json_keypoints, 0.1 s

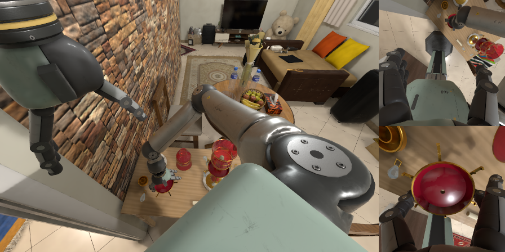R 419 -117 89, 1 0 -100, -9 -100 0, 95, tips 0 -59 145, 23 88 140, 0 54 146, -23 88 140. L 336 -28 671, 0 0 -100, 0 -100 0, 126, tips 0 76 145, 23 -74 147, 0 -74 147, -23 -74 147. Base. Camera 117 -51 860, 52 -42 -74, -63 -78 0
{"right": {"points": [418.1, -116.9, 208.7, 424.3, -59.8, 88.5, 413.7, -174.7, 88.8], "thumb": [0.0, -58.6, 144.8], "index": [23.0, 88.5, 140.4], "middle": [0.0, 54.5, 146.5], "ring": [-23.0, 88.5, 140.4]}, "left": {"points": [336.0, -28.0, 790.9, 335.7, -100.9, 670.8, 335.7, 45.2, 671.0], "thumb": [0.0, 75.7, 144.9], "index": [23.0, -74.0, 146.6], "middle": [0.0, -74.0, 146.6], "ring": [-23.0, -74.0, 146.6]}, "base": [0.0, 0.0, 0.000]}

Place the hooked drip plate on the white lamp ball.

{"right": {"points": [440.6, -118.0, 266.8, 447.3, -69.1, 146.5, 437.2, -168.8, 147.2], "thumb": [0.0, -25.7, 143.9], "index": [23.0, 89.8, 139.6], "middle": [0.0, 5.4, 138.5], "ring": [-23.0, 89.8, 139.6]}, "left": {"points": [335.7, -27.8, 791.0, 335.5, -100.8, 670.9, 335.5, 45.3, 671.0]}, "base": [0.0, 0.2, 0.000]}
